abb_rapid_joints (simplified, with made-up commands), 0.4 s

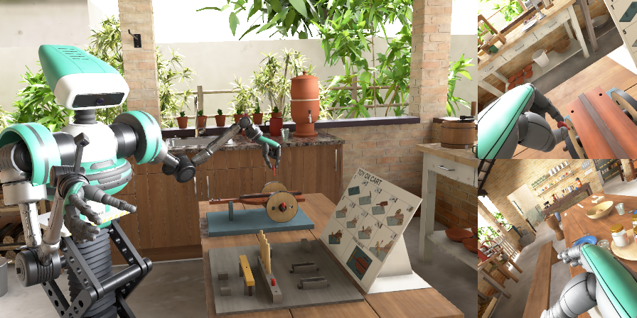R joints 16 7 9 137 -12 -75 86, 523 -327 351, 91 23 -34, 27 -96 8, 96, tips 15 -12 123, 21 106 124, 4 106 125, -13 107 122, -28 104 102. L joints -7 50 63 92 50 -87 0, 318 701 229, 12 -8 -99, -79 -61 -5, 1, tips 16 -34 124, 17 -56 126, 7 -45 62, -10 -43 56, -22 -41 51. Torso joints 286. Base. Camera 1150 -837 603, -54 82 -19, 84 54 -4
T_ROB_R: MoveAbsJ [16.2,7.3,9.3,137.1,-12.0,-74.6,85.5], v10, fine, tool0;
T_ROB_R: g_MoveTo 96.0;
T_ROB_R: Set_thumb [15.0,-12.1,123.1];
T_ROB_R: Set_index [21.1,105.7,124.2];
T_ROB_R: Set_middle [4.0,106.3,125.3];
T_ROB_R: Set_ring [-12.5,106.7,121.6];
T_ROB_R: Set_little [-28.1,104.4,102.2];
T_ROB_L: MoveAbsJ [-7.3,49.9,62.8,91.8,50.3,-86.8,0.4], v10, fine, tool0;
T_ROB_L: g_MoveTo 1.5;
T_ROB_L: Set_thumb [16.0,-34.3,124.4];
T_ROB_L: Set_index [16.6,-56.4,125.9];
T_ROB_L: Set_middle [6.7,-45.2,62.2];
T_ROB_L: Set_ring [-10.3,-43.1,55.9];
T_ROB_L: Set_little [-21.9,-41.4,50.8];
Set_torso [285.9];
Set_base [0.0,0.0,0.0];

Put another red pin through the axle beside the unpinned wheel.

T_ROB_R: MoveAbsJ [16.3,7.3,9.3,137.0,-12.0,-74.7,85.6], v10, fine, tool0;
T_ROB_L: MoveAbsJ [-7.8,48.2,64.8,83.5,50.1,-81.3,-8.3], v150, fine, tool0;
T_ROB_L: g_MoveTo 0.0;
T_ROB_L: Set_thumb [17.1,-42.8,122.2];
T_ROB_L: Set_index [17.8,-46.2,122.0];
T_ROB_L: Set_middle [6.7,-44.7,62.4];
T_ROB_L: Set_ring [-10.5,-43.4,55.8];
T_ROB_L: Set_little [-21.4,-41.1,51.3];
